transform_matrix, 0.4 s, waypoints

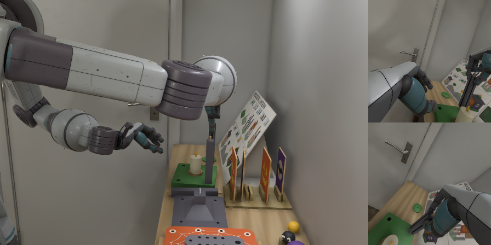R 689 351 1013, 4 4 -100, 30 95 5, 9, tips 22 37 153, 24 77 154, 9 56 78. L 481 353 945, 82 14 -56, -5 -95 -32, 33, tips 21 -31 153, 30 -85 155, 6 -85 154. Base. Camera 335 -972 1414, 17 95 -27, 98 -17 2
right matrix: -0.952 0.304 0.044 0.689 0.305 0.951 0.042 0.351 -0.029 0.053 -0.998 1.013; gripper: 0.009; thumb: 0.022 0.037 0.153; index: 0.024 0.077 0.154; middle: 0.009 0.056 0.078
left matrix: 0.574 -0.055 0.817 0.481 -0.290 -0.947 0.140 0.353 0.766 -0.317 -0.559 0.945; gripper: 0.033; thumb: 0.021 -0.031 0.153; index: 0.030 -0.085 0.155; middle: 0.006 -0.085 0.154
base: 0.000 0.000 0.000

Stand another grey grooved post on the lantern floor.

right matrix: -0.952 0.303 0.043 0.689 0.305 0.951 0.044 0.352 -0.028 0.055 -0.998 1.009; gripper: 0.000; thumb: 0.024 0.050 0.149; index: 0.025 0.065 0.151
left gripper: 0.034; thumb: 0.022 -0.031 0.153
